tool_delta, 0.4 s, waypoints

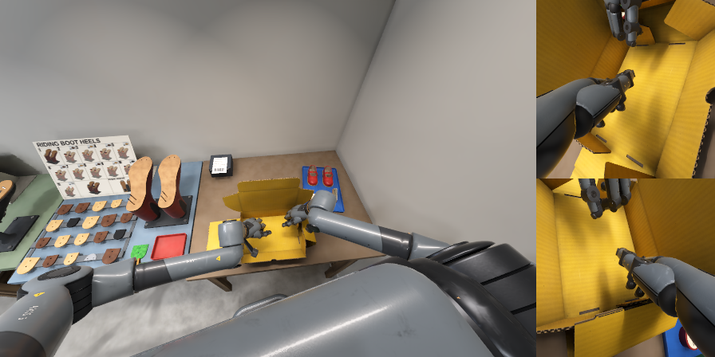R 143 731 315, 24 95 -19, -74 31 60, 0, tips 67 95 80, 27 82 105, 6 85 111, -16 76 105. L -65 736 260, -10 98 -14, -51 -17 -84, 0, tips 67 -95 79, 27 -81 105, 6 -100 115, -16 -79 105. Base. Head -17 52. Camera 804, 0 78 62, 100 0 0

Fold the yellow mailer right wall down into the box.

R500499505502501500500i500500500m500500500r500505502 L480567431492487561500i500500500m500515496r500499500 B500500500 E501500
